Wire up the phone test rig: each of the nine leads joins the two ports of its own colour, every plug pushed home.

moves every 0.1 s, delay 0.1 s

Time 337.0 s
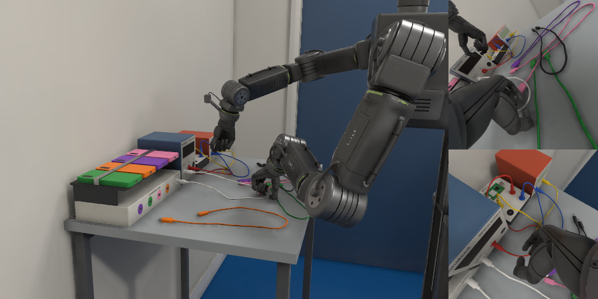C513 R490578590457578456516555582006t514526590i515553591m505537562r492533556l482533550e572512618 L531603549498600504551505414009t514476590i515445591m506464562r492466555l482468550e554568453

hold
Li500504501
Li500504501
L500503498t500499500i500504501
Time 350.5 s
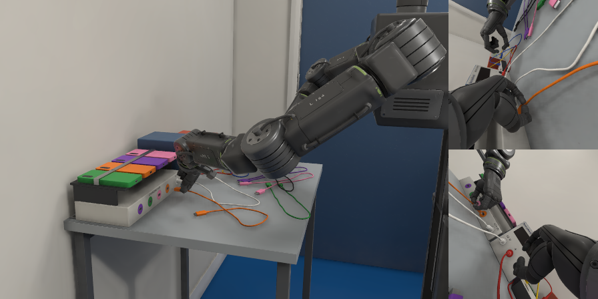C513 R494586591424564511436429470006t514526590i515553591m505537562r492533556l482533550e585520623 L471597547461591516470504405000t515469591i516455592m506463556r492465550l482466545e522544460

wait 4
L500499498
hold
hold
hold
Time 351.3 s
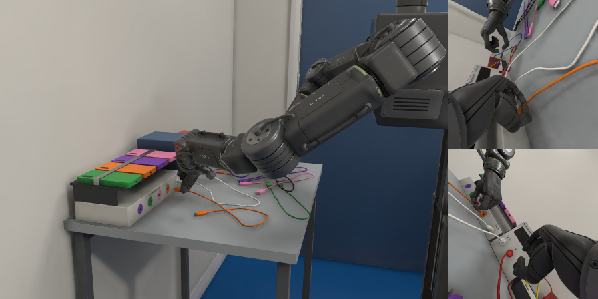C513 R494586591424564511436429470006t514526590i515553591m505537562r492533556l482533550e585520623 L471597547461591515470504405000t515469591i516455592m506463557r492465550l482466545e522544460

L499499499501499500500
L498498499501498500500
L496498500502497499500
L495498500502497499500
L495499500
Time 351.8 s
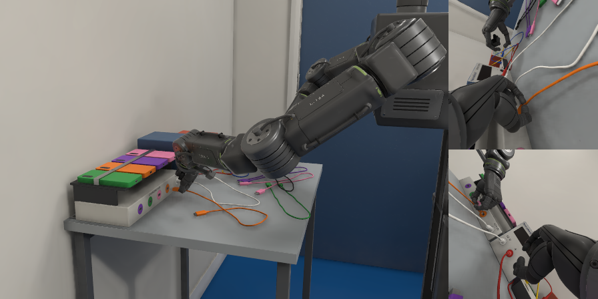C513 R494586591424564511436429470006t514526590i515553591m505537562r492533556l482533550e585520623 L469597547461591516473506404000t515469591i516455592m506463557r492465550l482466545e522544460

L496499500
L496499501
L497499501
L497499500
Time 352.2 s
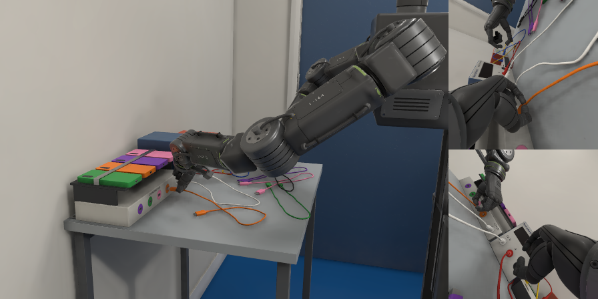C513 R494586591424564511436429470006t514526590i515553591m505537562r492533556l482533550e585520623 L468597548462591516474506404000t515469591i516455592m506463557r492465550l482466545e522544462

L497499500
L496499499
L496499500
L496499500
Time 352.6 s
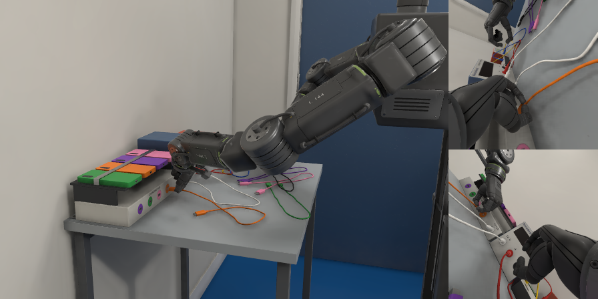C513 R495586591424564511436429470006t514526590i515553591m505537562r492533556l482533550e585520623 L467597548461591516474506404000t515470591i516454592m506463557r492465550l482466545e522543463

L497499500t500496498i500504498
L497499499t500495498m500500499
Li500505498r500500499l500500499
Lt500494498m500500498
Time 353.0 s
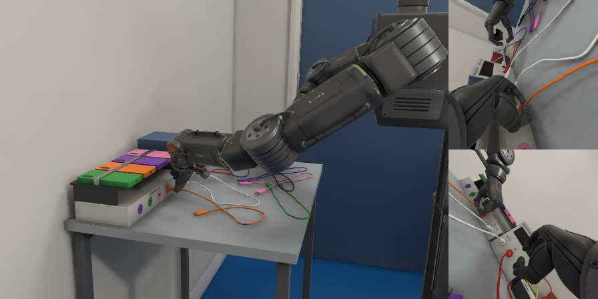C513 R495586591424564511436429470006t514526590i515553591m505537562r492533556l482533550e585520623 L467597548462591516473506404000t515470591i516454592m506463556r492465550l482466545e522543464

Lr500500498
hold
Lm500500499r500499499
L497499499t500493497i501506497l500499499
L496499499m500500498r500499499
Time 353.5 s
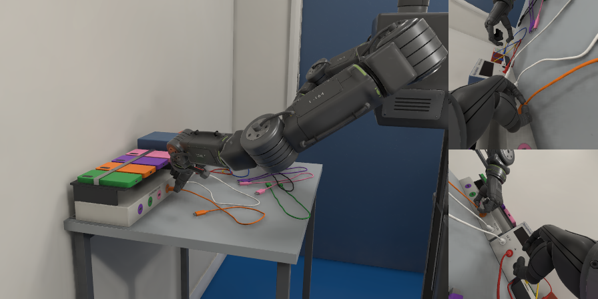C513 R495586591424564511436429470006t514526590i515553591m505537562r492533556l482533550e585520623 L466597548462591516473506404000t515470591i516454592m506463554r492464548l482466544e522543464

L495499499i501507497l500499499
L494500500
L493501500
L493501499
